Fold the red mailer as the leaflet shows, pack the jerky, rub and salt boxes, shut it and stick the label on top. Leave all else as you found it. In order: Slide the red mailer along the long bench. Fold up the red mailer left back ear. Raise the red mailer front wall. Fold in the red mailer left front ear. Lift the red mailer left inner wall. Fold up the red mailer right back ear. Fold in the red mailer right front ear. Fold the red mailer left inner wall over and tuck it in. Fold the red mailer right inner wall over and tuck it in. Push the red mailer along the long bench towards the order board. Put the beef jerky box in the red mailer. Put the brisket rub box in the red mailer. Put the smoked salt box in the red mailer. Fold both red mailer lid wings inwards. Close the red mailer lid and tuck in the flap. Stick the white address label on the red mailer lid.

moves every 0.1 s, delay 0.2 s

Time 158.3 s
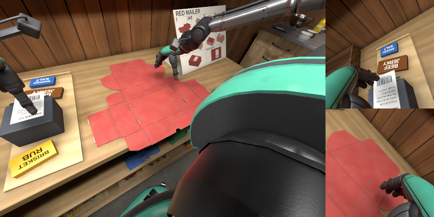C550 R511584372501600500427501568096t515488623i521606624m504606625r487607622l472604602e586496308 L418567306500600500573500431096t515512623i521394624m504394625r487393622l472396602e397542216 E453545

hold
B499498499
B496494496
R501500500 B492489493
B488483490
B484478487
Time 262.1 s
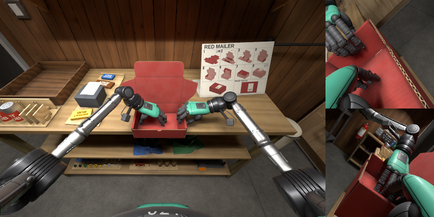C547 R523626341453588499412453500016t515531624i521562625m504562625r488564621l472564609e584592265 L486631344496600506400496499096t515511623i521396625m504390625r487395622l472397603e420588273 E500545

Rt504533485i499483493m500492496r500497499 Lm501508502
R500497501500501498500t503525491i500488496m500494498r500498500l501497499 Lm501509502
R496500501500501488500t501507498i500497499m500498499r500499500l500499500 Lm501510502
R492502501500501477500t500499500i500501500m500501500r500501500l500501500 Lm501510502
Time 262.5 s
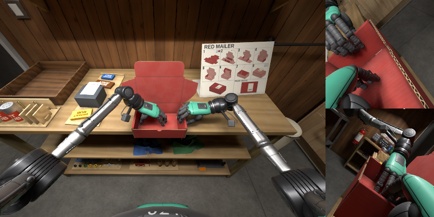C547 R523626341451587499413451499016t515531624i520561625m504562625r487563621l472564609e584592265 L486631344496600506400496499096t515511623i521396625m504390625r487395622l472397603e420588273 E500545

R490506500500501472500t500499500i500502500m500502500r500502500l500503500 Lm501510502
R489508500500500472500t499499499i500503500m500503500r500504500l500504500 Lm502511502
R490510500499500472500t500500499i500503500m500503500r500504500l500504500 Lm502511502
R491509500499501474500t500498500i500506500m500506500r500505500l500507500 Lm502512502
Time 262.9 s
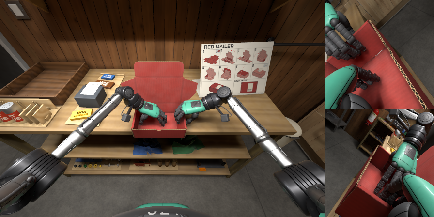C547 R521627342477597500403477499021t515527624i521563626m504563625r487564621l472565609e585589269 L486631344496600506400496499096t515511623i521396625m503392625r487395622l472397603e420588274 E500545

R494506500500501484500i500506500m500506500l500505500 Lm502513502
Rt500502500
Ri500502500m500503501 Lm502513502
Rt501504500
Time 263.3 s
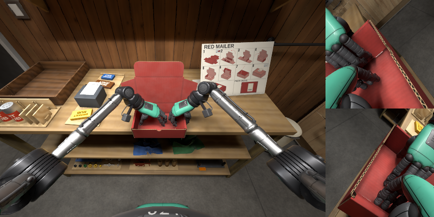C547 R519629341511599500401511500033t515521624i521569626m504569625r487569621l473572609e582585276 L486631344496600506400496499096t515511623i521396625m503393624r487395622l472397603e420588273 E500545

Rt501509499i500496499m500499500r500496500l500495500
R500502500t502522494i500488497m500493497 Lm502512502
R501502500t504535487i500481494m501489496
R501502500t504538484i499480494m501490497 Lm501510503
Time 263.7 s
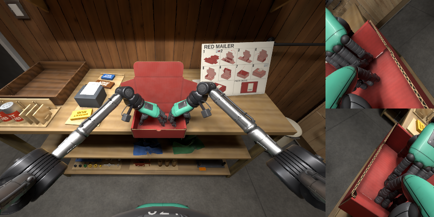C547 R519630341512599500401512500034t515523625i521571625m504572626r487569621l473571609e582585276 L486631344496600506400496499096t515511623i521396625m504395625r487395622l472397603e420588273 E500545

Ri499480494m500492498r501495499l500499500 Lm501507503
R500502501m500491498l500498500
Rt504532485i499480493m500491497r501495499l500497500 Lm500505502
R498501501t504532485i499481493m500492498r500496499l500496500 Lm500503502
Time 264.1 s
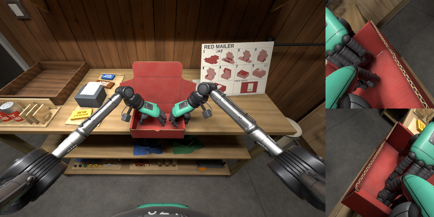C547 R520630341512599500401512500018t515532623i521565624m504566624r487566621l473567609e582585275 L486631344496600506400496499096t515511623i521396625m505400626r487395622l472397603e420588274 E500545

Rt504529487m500493498l500496500 Lm500501501
Ri500483494m500494499l500497500 Lm500497501
R498499501500499502500m501494498r500498500l500497500 Lm500496501
R501497501500499510500t503527487i501482493m501493498 Lm500494501
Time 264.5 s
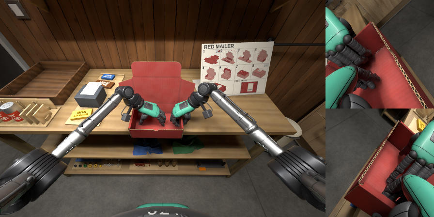C547 R520630341512599500401512500004t515540621i519559623m504560623r488560620l473563609e583585275 L486631344496600506400496499096t515511623i521396625m505404626r487395622l472397603e420588274 E500545

R503495502500500519500t503529486i501481492m501492497l500497500 Lm500493500
R505493501500500522500 Lm499492500
R506491501500500523500i497480491m500490495r500497499l500498500 Lm499491500
R506490501501500523500t502529485l501497499 Lm498491500
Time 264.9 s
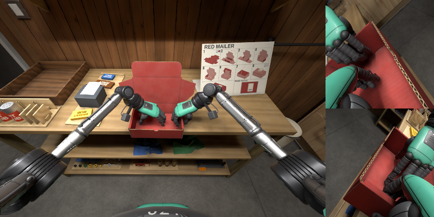C547 R521630341498600500400498500004t516540622i523558624m505559624r488560620l473560609e585586272 L486631344496600506400496499096t515511623i521396625m505402626r487395622l472397603e420588273 E500545

R506489501501500522500 Lm498492501
R506490501500500522500 Lm498493501
R506491502500500521500t503534482i493482492m500493497
R503492501500500514500t503538480i494485493m500496498r500499500l501498499
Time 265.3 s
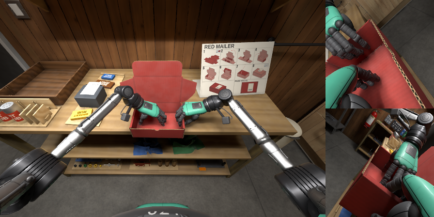C547 R522628341466594500406466499005t516537623i527556624m505557623r488558620l473561609e586590266 L486630344497600506400497499096t515511623i521396625m504395624r487395622l472397603e420587273 E500545

Lm501502502
Ri499487495m500498499l503498499 Lm501504502
Lm502505502
R500496501501501500500t504541480r500499500l502499500 Lm502506502
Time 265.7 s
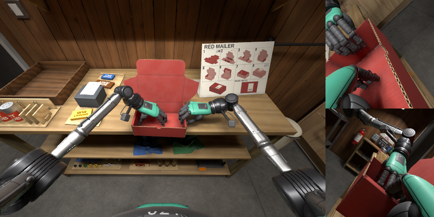C547 R523626341450587499413450500008t515531625i523554623m504555622r488557620l473561609e584592265 L486630344497600506400497499096t515511623i521395625m502390624r487395622l472397603e420588273 E500545

R497499501500500488500t505542478i498487494l501500500 Li500501500m502507503
R494502500500500475500 Lm502508503
R493505500500500469500t505537480i498485493m500495497r500497499 Lm503508503
R493507500500501468500t504535482i498481492m500491496l498500500 Li500496499
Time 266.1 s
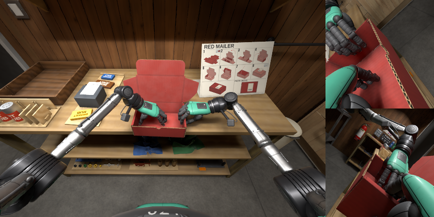C547 R523627341459591499409459500006t515535624i522555624m504556623r488557620l474562609e585591266 L486631344497600506400497499096t515511623i521397625m502391625r487395622l472397603e420588273 E500545

R494510501500501471500 Lm504505501
R496514501499501477500
R498514501499501486500i504483493l500499500 Lm505506501
Rt506537480i503483492m501494498r500499500
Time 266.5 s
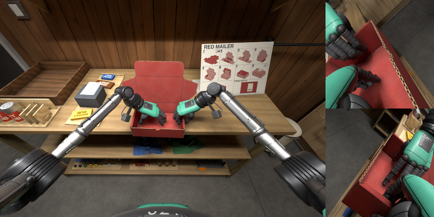C547 R522628342502600501400502499003t515538623i516556624m504556622r488556620l473561609e585585273 L486631344496600507400496498096t515511623i521398625m502395626r487395622l472397603e420588274 E500545

hold
Lm504506501
R502512500t503528488i503487495m500496499l500499500
R501510500t501508498i502496499m500499500l500499500
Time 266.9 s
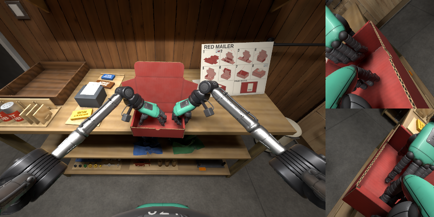C547 R521628342513599501401513500003t516536624i517554623m504555622r488555620l473560609e583584276 L486631344496600507400496498096t515511623i521396625m504395625r487395622l472397603e420588274 E500545

R501507500t501499500i501500500m500501500r500501500l500501500
R501505500t500499500i499501500r500502500l500503500 Lm503505502
R502497500t500499499i499502500m500502500r500503500l500504500
R502474499t500499499i500503500m500503500r500503500l500504500
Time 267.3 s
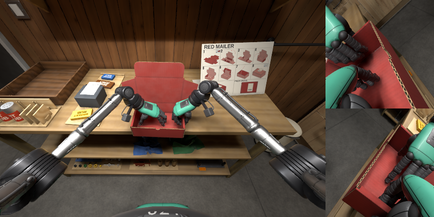C547 R521628342513599501401513500005t516534624i518555624m504555622r488555620l473560609e583584276 L486631344496600506400496498096t515511623i521396625m505396625r487395622l472397603e420588274 E500545

R504456499500500501500t500494500i500508501m500507501r500507501l500506500
R514463501500502508500t499487500i502515501m500514502r500511501l500511500 Lm501506502
R521482501500504513500t499490500i502513501m500512502r500512501l500509500
R516502501499503509500t499494500i502507500r500508501
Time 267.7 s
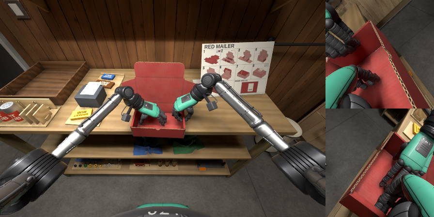C547 R522618341513599500401513500012t516532624i518559624m504559623r487559620l473565609e585581277 L486631344496600506400496499096t515511623i521396625m506395625r487395622l472397603e420588273 E500545

R506514501499501503500i502501500r500504501 Lm501506502
R500517501m500501501 Lm501505502
R500517501i501501501r500501500
R501517500m500504502 Lm501506502
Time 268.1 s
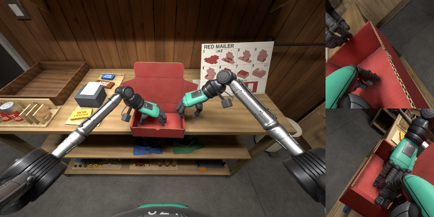C547 R527615342499600500400499504033t515522624i520570625m504569624r487571621l473574609e589582273 L486631344496600506400496499096t515511623i521396625m505396625r487395622l472397603e420588274 E500545

Ri500504501m500505503
R503516500i501505502m500507504
Ri501506502m499508504
hold
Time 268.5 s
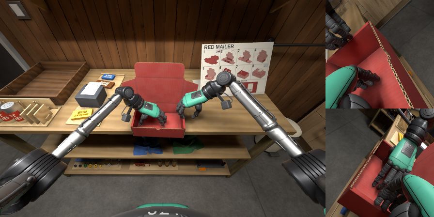C547 R527616343498600501400498504031t515522624i521568624m504567623r487572621l473574609e590583273 L486631344496600507400496498096t515511623i521396625m504395625r487395622l472397603e420588274 E500545

Ri500506502m499509504
R502512500t500498501i501510502m499512505r500503500l500503500
R502497500i501511502m499514505
R499479500499503498500t500498500i501510501m499514504
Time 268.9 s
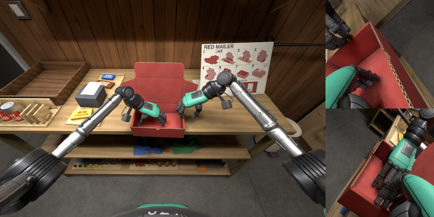C547 R527615343497600501400497504032t515522624i521569625m504569623r487572621l473574609e590583273 L486631344496600507400496499096t515511623i521396625m504396626r487395622l472397603e420588274 E500545

R493465502502514501500i500501500m500506501
R488459503505524505500i499496499m500495498
R486459502507528506500i499495499m501493498
R485459503507529507500m501494498
